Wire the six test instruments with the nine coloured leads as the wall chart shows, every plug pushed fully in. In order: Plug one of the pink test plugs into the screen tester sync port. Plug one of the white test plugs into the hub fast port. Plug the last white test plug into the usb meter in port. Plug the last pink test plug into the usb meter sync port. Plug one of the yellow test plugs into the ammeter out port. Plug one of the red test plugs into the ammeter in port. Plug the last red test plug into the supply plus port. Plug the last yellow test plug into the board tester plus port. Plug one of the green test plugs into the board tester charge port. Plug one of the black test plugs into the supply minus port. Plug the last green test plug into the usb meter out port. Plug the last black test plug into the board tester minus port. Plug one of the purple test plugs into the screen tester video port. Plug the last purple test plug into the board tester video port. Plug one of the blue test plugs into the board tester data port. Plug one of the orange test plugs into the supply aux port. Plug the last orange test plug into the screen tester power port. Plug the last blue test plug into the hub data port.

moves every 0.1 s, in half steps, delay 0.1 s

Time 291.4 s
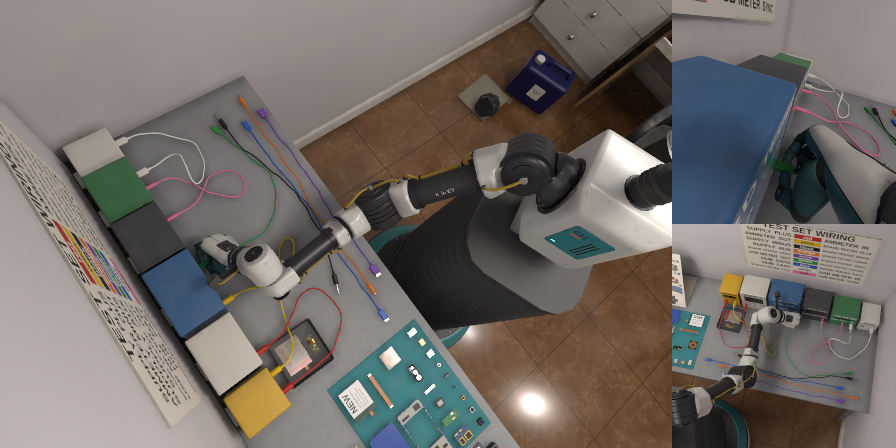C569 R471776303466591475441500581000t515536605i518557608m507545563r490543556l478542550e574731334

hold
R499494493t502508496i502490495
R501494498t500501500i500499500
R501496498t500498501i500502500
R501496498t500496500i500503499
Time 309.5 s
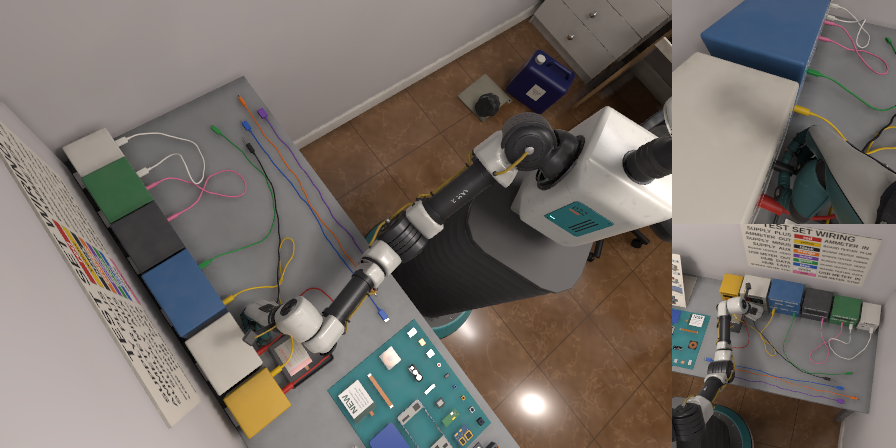C569 R504775260487584448446538575001t516535605i519558608m506545563r490543555l478542550e588731316

R502490496
R498490495
R499490493
R500490491
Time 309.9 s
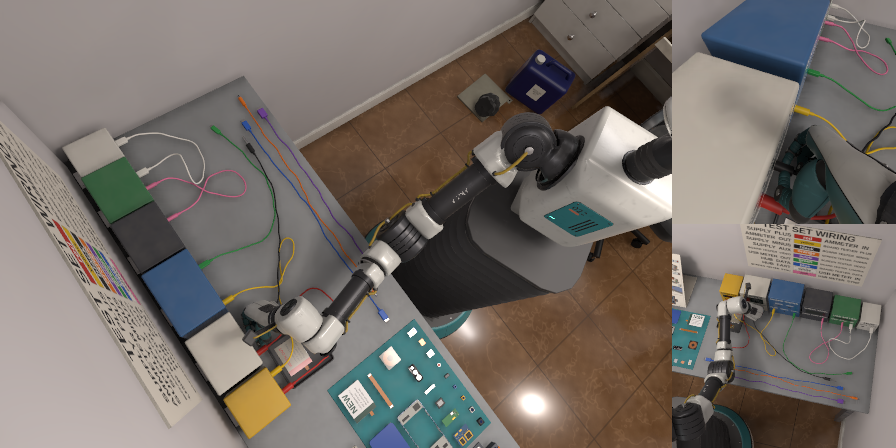C569 R504775260487584448446538575001t516535605i518558608m506545563r490543555l478542550e588731316

R496492494
R495490497
R496488496
R499486493
R500490491
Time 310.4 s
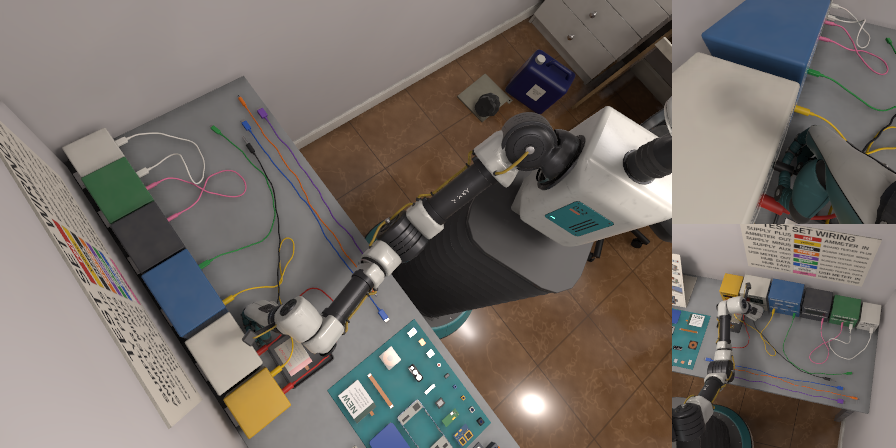C569 R503775260487584448446538575001t515535605i518558608m506545563r490543555l478542550e588731316

R500494491
R496492494t503515491i504483488
R495492497
hold
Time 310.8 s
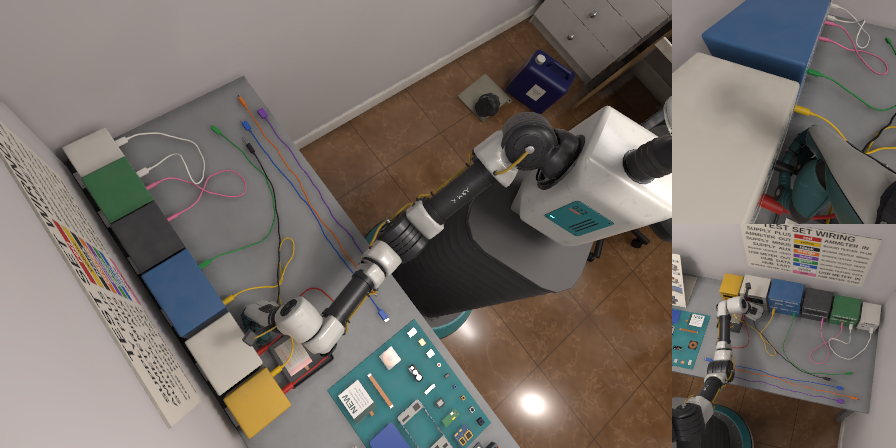C569 R503775260487584448446538575001t515536605i518558608m506545563r490543555l478542550e588731315

R496492494
hold
hold
R499494497t503512495i503487492
R504496502t501504498i501495497
